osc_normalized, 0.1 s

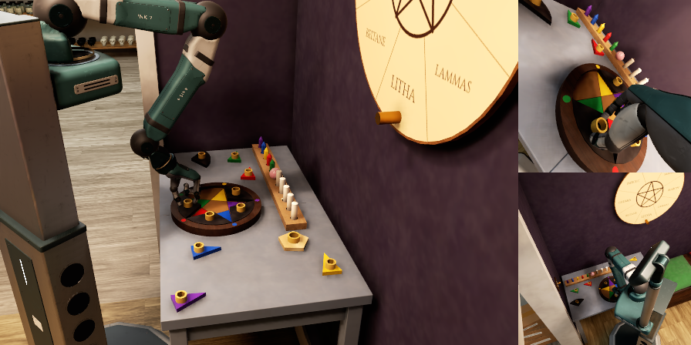R 292 -115 42, -5 -4 -100, 91 -41 -3, 17, tips 16 26 124, 15 71 125, 7 45 63. Base. Camera -519 -1062 782, 68 57 -46, 64 -77 1

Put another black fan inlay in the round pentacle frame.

[0.007, -0.001, 0.056, 0.001, -0.001, 0.015, 0.52, -0.006, -0.007, 0.000, 0.000, 0.000, 0.000, 0.000, -0.006, 0.025, 0.000, 0.000, 0.000]
